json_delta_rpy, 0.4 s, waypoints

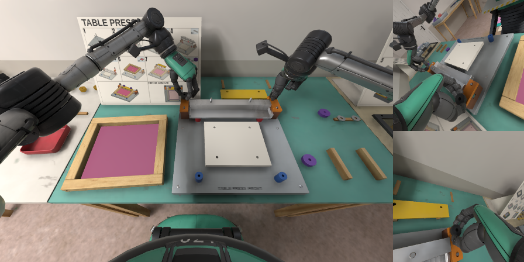R 554 -285 89, 0 2 -100, 82 -58 -1, 21, tips 14 30 124, 25 65 125, 5 66 125, -10 42 56, -22 42 51. L 556 46 87, 0 1 -100, 49 87 0, 20, tips 17 -30 124, 24 -65 125, 5 -65 125, -10 -43 56, -22 -42 51. Base. Head 0 46. Camera 143 0 441, 57 0 -82, 0 -100 0

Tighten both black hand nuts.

{"right": {"position": {"x": 0.6, "y": 0.9, "z": 0.5}, "rotation": {"roll": -0.5, "pitch": 0.2, "yaw": -18.9}, "grip": 0.06, "thumb": {"thumb_x": 4.2, "thumb_y": 19.3, "thumb_z": -6.5}, "index": {"index_x": -2.4, "index_y": -12.1, "index_z": -3.9}, "middle": {"middle_x": 0.5, "middle_y": -9.6, "middle_z": -3.5}, "ring": {"ring_x": -0.1, "ring_y": 0.2, "ring_z": -0.2}, "little": {"little_x": 0.6, "little_y": -0.8, "little_z": 0.7}}, "left": {"position": {"x": -0.7, "y": -1.2, "z": 0.5}, "rotation": {"roll": -0.2, "pitch": 0.5, "yaw": -19.0}, "grip": 0.05, "thumb": {"thumb_x": -1.1, "thumb_y": -23.9, "thumb_z": -9.0}, "index": {"index_x": -1.8, "index_y": 12.1, "index_z": -3.7}, "middle": {"middle_x": 0.1, "middle_y": 11.7, "middle_z": -4.7}, "ring": {"ring_x": -0.1, "ring_y": -0.3, "ring_z": -0.2}, "little": {"little_x": 0.7, "little_y": 0.8, "little_z": 0.6}}, "base": {"forward": 0.0, "left": 0.1, "turn_left": 0.0}}
